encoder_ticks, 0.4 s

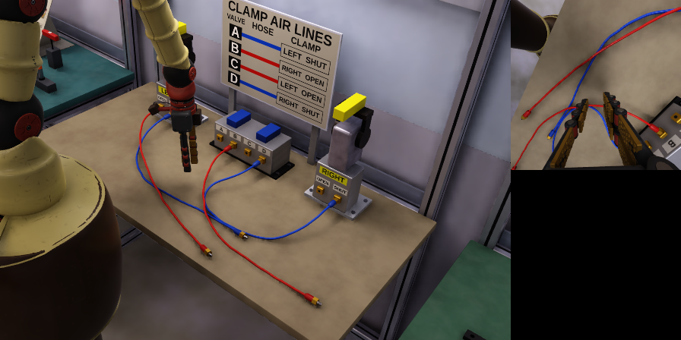R joints -4 16 49 92 -12 23 70, 518 15 967, 1 -8 -100, 81 58 -4, 32. Torso joints 409. Base. Camera -374 -882 1901, 64 47 -60, 63 -78 5
2000,2232,2605,3094,1914,2309,2841,32,409,0,0,2048

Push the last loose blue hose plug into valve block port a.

2145,2214,2614,3116,1936,2286,2842,32,409,0,0,2048
